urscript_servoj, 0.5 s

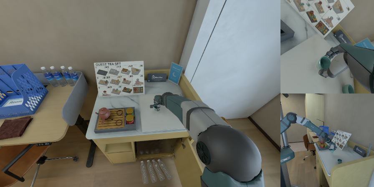R joints -64 39 88 16 -2, 334 604 76, 2 -1 -100, 41 91 0, 44, tips 15 17 124, 24 76 125, 7 76 125. Torso joints 630. Base. Head 60 45. Camera -19 244 695, 35 62 -70, 87 -50 0
servoj([-1.1242, 0.6771, 1.5293, 0.2868, -0.0314])
rq_move(138)
set_thumb([0.015, 0.017, 0.124])
set_index([0.024, 0.076, 0.125])
set_middle([0.007, 0.076, 0.125])
set_torso([0.630])
set_base([0.000, 0.000, 0.0000])
set_head([1.0491, 0.7786])

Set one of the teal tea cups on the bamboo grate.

servoj([-1.3161, 0.6590, 1.4464, 0.3888, -0.0273])
rq_move(177)
set_thumb([0.015, 0.030, 0.123])
set_index([0.023, 0.069, 0.124])
set_middle([0.007, 0.070, 0.123])
set_base([0.000, 0.000, -0.0004])
set_head([1.0467, 0.7789])
